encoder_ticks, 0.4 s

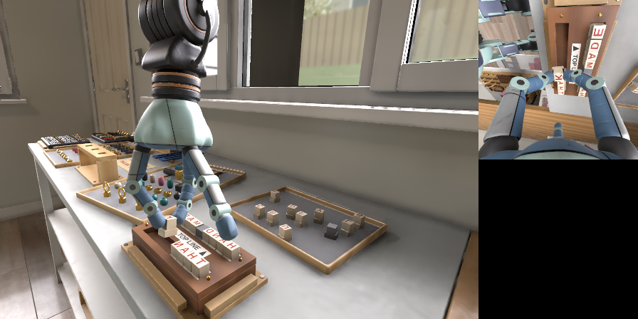R joints 0 17 123 -9 39 40, 335 -24 846, -15 -10 -98, 84 -54 -7, 81, tips 0 -16 147, 15 8 148, -97 56 127. Torso joints 212. Base. Camera 183 -297 1003, 69 68 -25, 71 -71 2
2048,2237,3448,1947,2495,2500,81,0,-16,147,15,8,148,-97,56,127,212,0,0,2048

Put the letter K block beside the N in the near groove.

2047,2247,3459,1935,2461,2537,78,0,-14,146,13,5,146,-98,56,126,212,0,0,2048
